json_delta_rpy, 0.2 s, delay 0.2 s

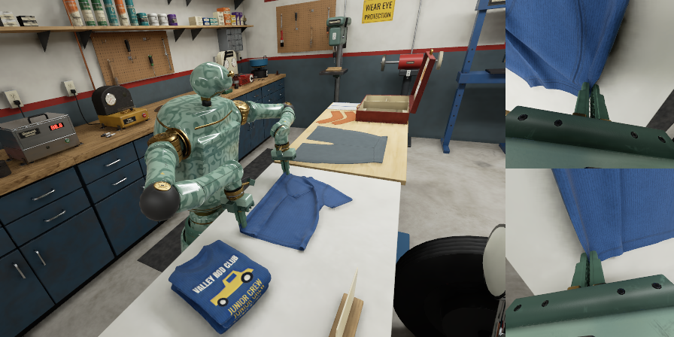R 361 -192 31, 13 -1 -99, 99 -1 13, 4. L 363 236 31, 13 0 -99, -99 1 -13, 4. Base. Camera 790 -806 631, -46 77 -45, 88 47 -8

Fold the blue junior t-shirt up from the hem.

{"right": {"position": {"x": -2.2, "y": -0.2, "z": 0.0}, "rotation": {"roll": 0.4, "pitch": 0.2, "yaw": 0.0}, "grip": 0.00}, "left": {"position": {"x": -1.5, "y": 0.7, "z": -0.2}, "rotation": {"roll": 0.0, "pitch": 0.3, "yaw": -0.2}, "grip": 0.06}}
